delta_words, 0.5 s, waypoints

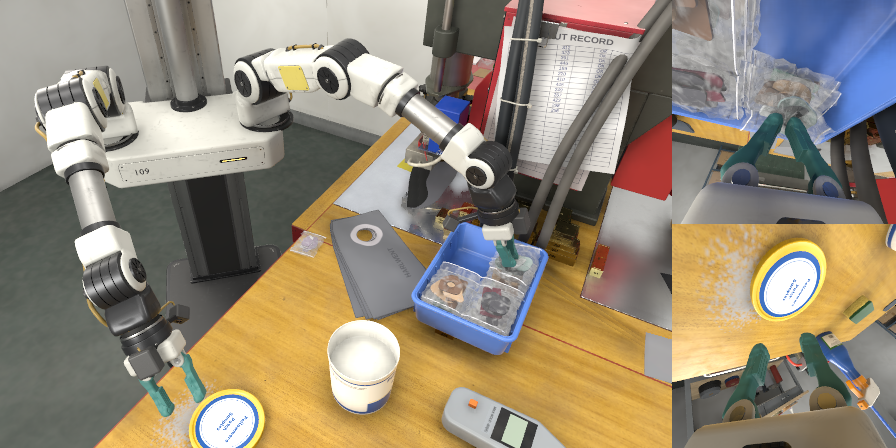R -222 650 370, 42 79 -45, 91 -34 24, 35. L 318 632 639, 36 91 -19, 46 0 89, 4. Camera 737, 0 65 76, 100 0 0

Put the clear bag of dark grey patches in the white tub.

R right 0 L left 54 up 71 near 36 tipnear 1 cw 4 tipright 1 open 1
